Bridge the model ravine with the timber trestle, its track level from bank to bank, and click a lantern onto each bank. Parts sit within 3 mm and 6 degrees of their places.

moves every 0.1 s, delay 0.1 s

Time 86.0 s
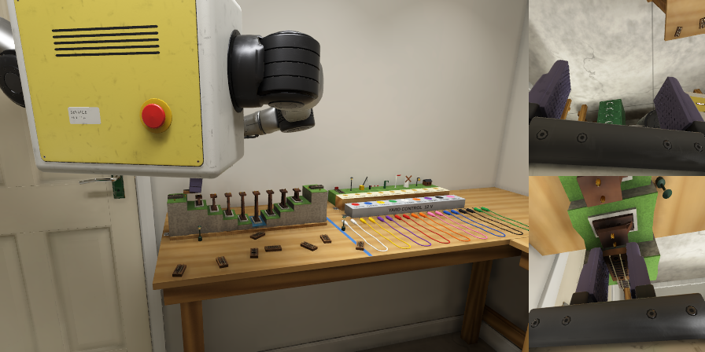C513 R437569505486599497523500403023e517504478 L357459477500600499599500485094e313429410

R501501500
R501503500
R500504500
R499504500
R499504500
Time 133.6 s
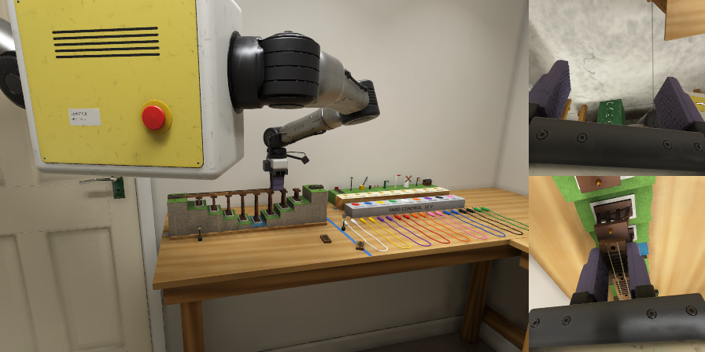C513 R506573522500600500523500403023e557498465 L357459477500600499599500485094e314429410

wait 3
R500501499500500500510
R500501499500500500509
hold
R500501500
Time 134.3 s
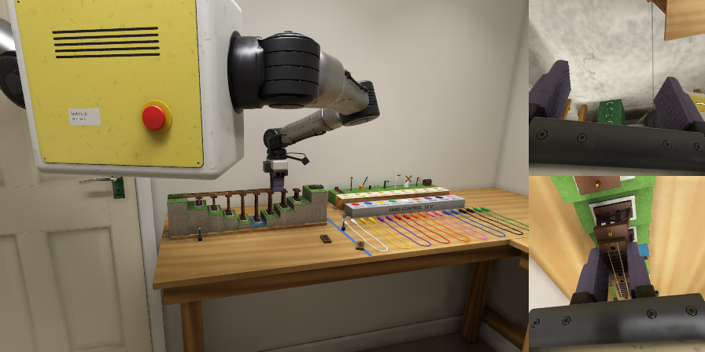C513 R506573522500600500523500403023e557498465 L357459477500600500599500485094e314429410

hold
hold
hold
hold
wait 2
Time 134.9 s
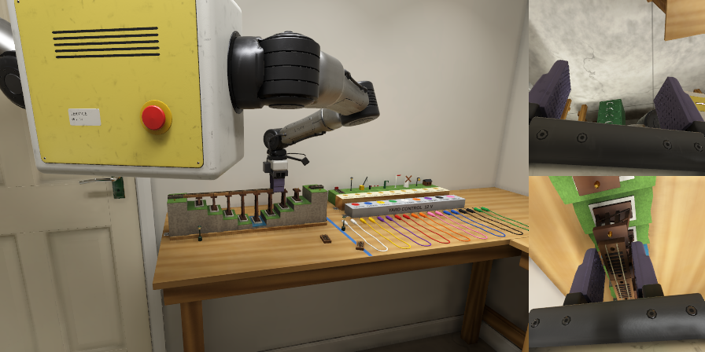C513 R506574522500600500523500403032e557498465 L357459477500600499599500485094e314429410

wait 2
R500491499500499500500
R501483495500498500500
R505484484500492500500
R509491471500485500505
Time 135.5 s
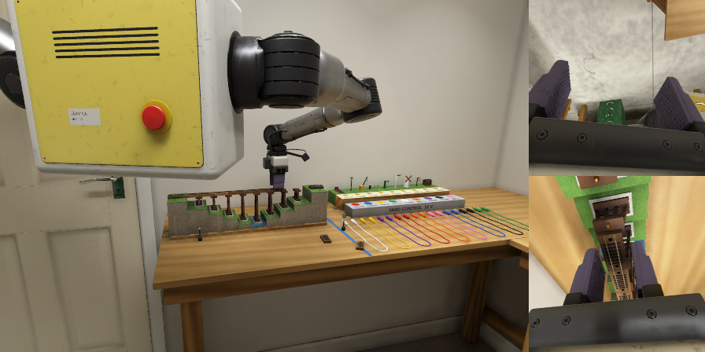C513 R507569519500600500528500404032e560495463 L357459478500600500599500485094e314429410

R516503465500476500500
R523513465500470500500
R528521469499467500500
R530524475499465500500
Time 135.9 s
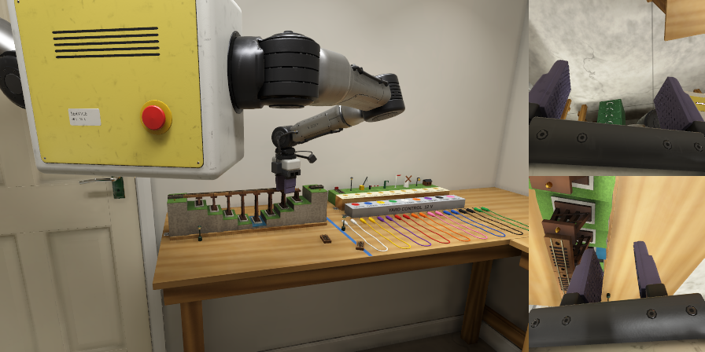C513 R516573505500600500564500423037e571495453 L357459477500600499599500485094e313429410

R531526480500464500500e517504480
R532527481500463500500
R533528482500463500500
R534528482500464500500
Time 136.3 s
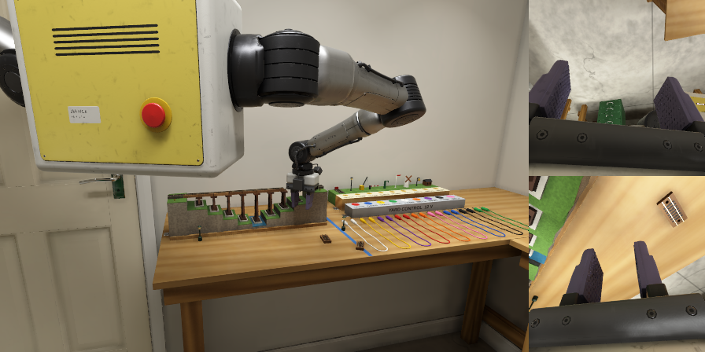C513 R530584497500600500595500468037e578498445 L357459477500600500599500485094e313429410

R533527482500469500500
R530524484500474500500
R522519487500482500500
R515512492500490500500
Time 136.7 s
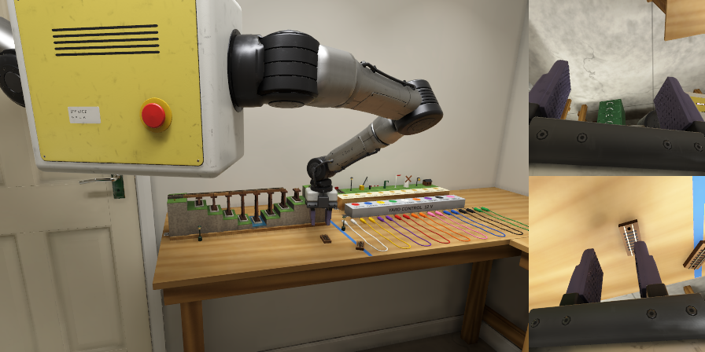C513 R542595490500600500600500506037e583500438 L357459477500600499599500485094e313429410

R509507496500495500500
R505504497500497500500
hold
R500501500
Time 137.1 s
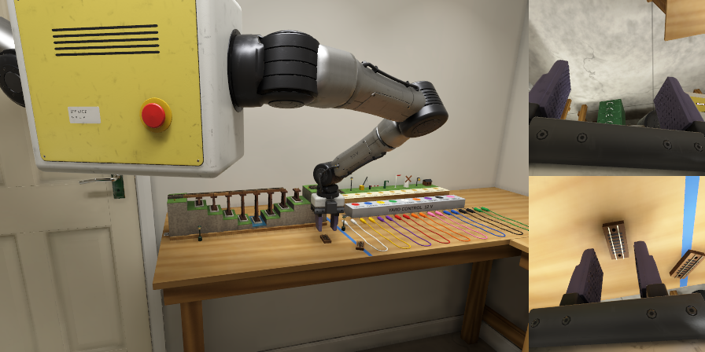C513 R545597488500600500599500511037e584501436 L357459477500600499599500485094e313429410

hold
hold
R500510500
R500519499
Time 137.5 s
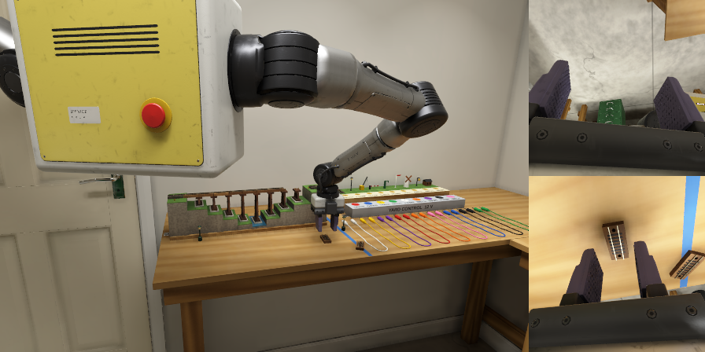C513 R545598489500600500599500511037e583502437 L357459477500600499599500485094e313429410

R499521499
R500516500
R500509500
R500503500
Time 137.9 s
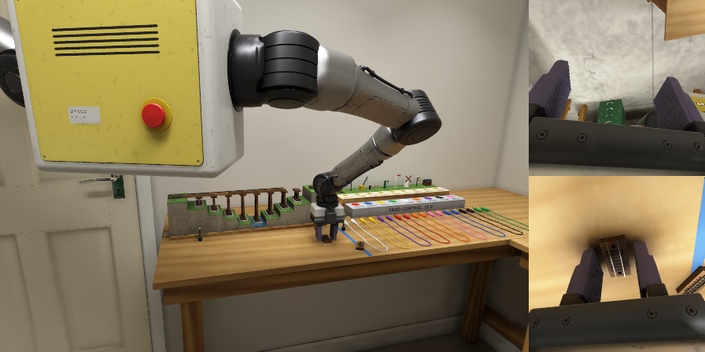C513 R545606488500600500599500511037e581506438 L357459477500600499599500485094e313429410

hold
R500500500500500500463
R500500500
hold
hold
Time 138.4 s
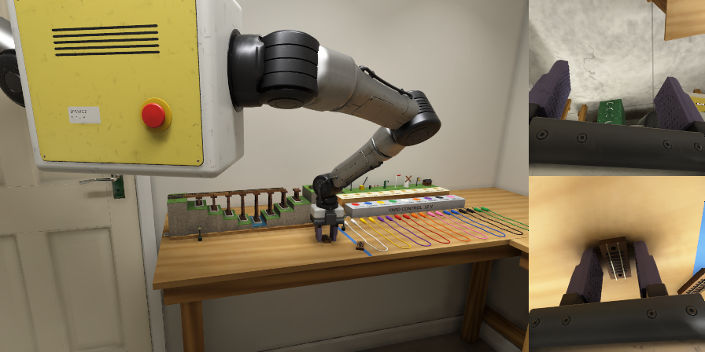C513 R545606488500600500599500511033e581506438 L357459477500600499599500485094e313429410

hold
hold
hold
hold
R500490500e502491501
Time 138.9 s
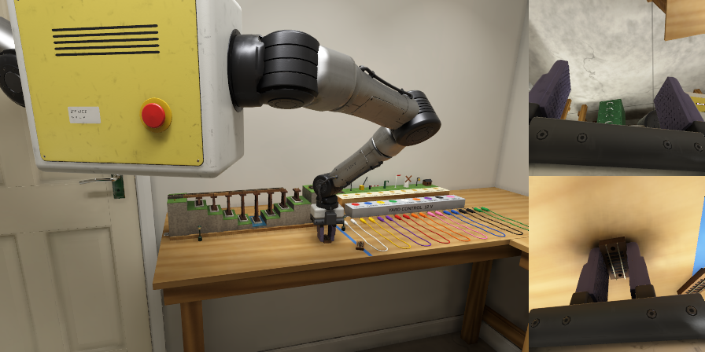C513 R545606488500600500599500511023e581506438 L357459477500600499599500485094e313429410

R500477500500501500500e506485497
R499462503500504500500e509478494
R495452507500510500500e508476495
R489452516500521500500e503480501
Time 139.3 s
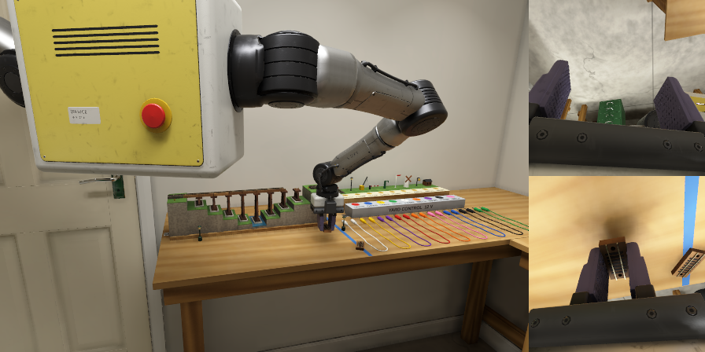C513 R544591490500600500600500504023e584497436 L357459477500600499599500485094e313429410

R484459523499531500500
R480470527499536500500
R479477529500537500500
R479483530500537500500
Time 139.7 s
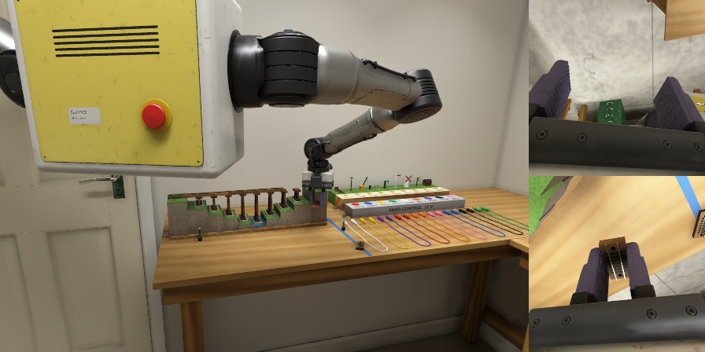C513 R536577500500600500590500456023e581494443 L357459477500600499599500485094e313429410

R479487530500537500500
R478488531500537500500e479499525
R478488532501536500500e477497526
R477488534501534500500e475497526
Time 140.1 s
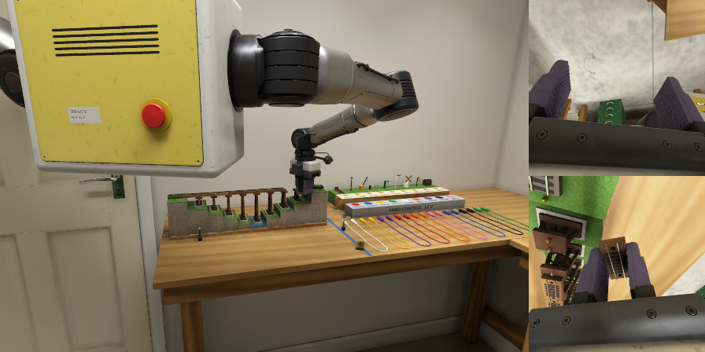C513 R528572512500600499559500419023e574493450 L357459477500600499599500485094e313429410

R477489532500529500500
R482494525500520500500
R489500516500512500500
R495505507
